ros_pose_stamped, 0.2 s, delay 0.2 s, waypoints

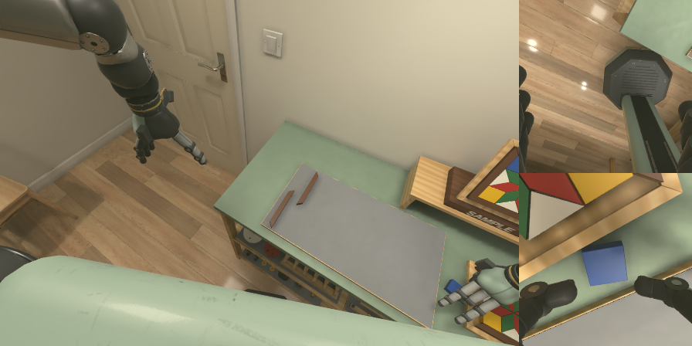R 304 -560 45, -2 3 -100, -69 73 4, 45, tips 0 -32 129, 23 102 129, 0 30 131, -23 102 129. L 427 287 321, 0 0 -100, 0 -100 0, 126, tips 0 76 145, 23 -74 147, 0 -74 147, -23 -74 147. Base. Camera 125 11 732, 57 10 -82, 17 -99 0
right_pose: {position: {x: 0.3040, y: -0.5601, z: 0.0446}, orientation: {x: 0.369, y: -0.929, z: -0.019, w: 0.003}}
right_gripper: {position: 0.0447}
right_thumb: {thumb_x: 0.0000, thumb_y: -0.0320, thumb_z: 0.1289}
right_index: {index_x: 0.0230, index_y: 0.1023, index_z: 0.1293}
right_middle: {middle_x: 0.0000, middle_y: 0.0304, middle_z: 0.1306}
right_ring: {ring_x: -0.0230, ring_y: 0.1024, ring_z: 0.1290}
left_pose: {position: {x: 0.4267, y: 0.2866, z: 0.3211}, orientation: {x: -1.000, y: 0.000, z: 0.001, w: 0.000}}
left_gripper: {position: 0.1261}
left_thumb: {thumb_x: 0.0000, thumb_y: 0.0757, thumb_z: 0.1449}
left_index: {index_x: 0.0230, index_y: -0.0741, index_z: 0.1465}
left_middle: {middle_x: 0.0000, middle_y: -0.0741, middle_z: 0.1465}
left_ring: {ring_x: -0.0230, ring_y: -0.0741, ring_z: 0.1465}
base: {forward: 0.0000, left: 0.0000, turn_left: 0.000}

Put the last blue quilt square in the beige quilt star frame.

right_pose: {position: {x: 0.3032, y: -0.5549, z: 0.0454}, orientation: {x: 0.405, y: -0.914, z: -0.019, w: 0.004}}
right_gripper: {position: 0.0450}
right_thumb: {thumb_x: 0.0000, thumb_y: -0.0322, thumb_z: 0.1286}
right_index: {index_x: 0.0230, index_y: 0.1026, index_z: 0.1290}
right_middle: {middle_x: 0.0000, middle_y: 0.0301, middle_z: 0.1305}
right_ring: {ring_x: -0.0230, ring_y: 0.1027, ring_z: 0.1287}
left_pose: {position: {x: 0.4262, y: 0.2869, z: 0.3211}, orientation: {x: -1.000, y: 0.000, z: 0.001, w: 0.000}}
base: {forward: -0.0003, left: -0.0003, turn_left: 0.000}
